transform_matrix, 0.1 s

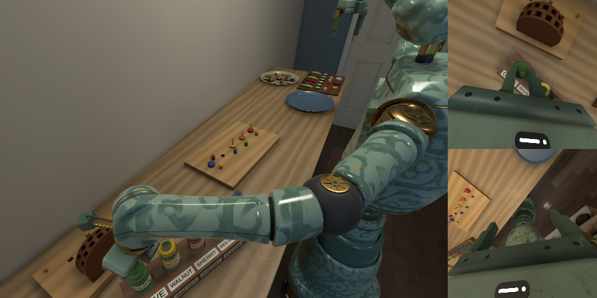R 310 -302 461, 0 0 -100, -56 -83 0, 110. L 442 745 177, 39 11 -91, 28 -96 0, 25. Base. Camera 131 814 653, 47 -64 -61, -82 -58 -2
right matrix: 0.829 -0.560 0.001 0.310 -0.560 -0.829 0.002 -0.302 -0.001 -0.002 -1.000 0.461; gripper: 0.110
left matrix: 0.876 0.278 0.395 0.442 0.254 -0.961 0.112 0.745 0.411 0.002 -0.912 0.177; gripper: 0.025
base: 0.000 0.000 0.000

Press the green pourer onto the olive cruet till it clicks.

right matrix: 0.828 -0.560 0.001 0.310 -0.560 -0.828 0.002 -0.302 -0.001 -0.003 -1.000 0.461
left matrix: 0.878 0.278 0.391 0.442 0.255 -0.961 0.110 0.745 0.406 0.003 -0.914 0.177
